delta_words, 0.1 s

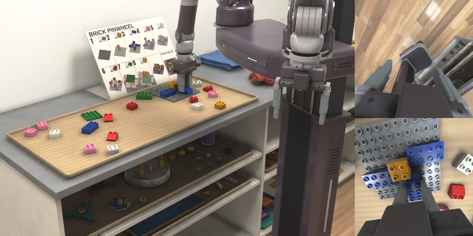R 24 706 1916, 0 100 1, 70 0 72, 30. L 283 462 1062, 0 100 -1, -94 0 35, 94. Base. Camera 742, 0 40 92, 100 1 0

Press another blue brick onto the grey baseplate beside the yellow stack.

R right 1 down 8 near 1 tipaway 0 close 30 L near 1 B500500500
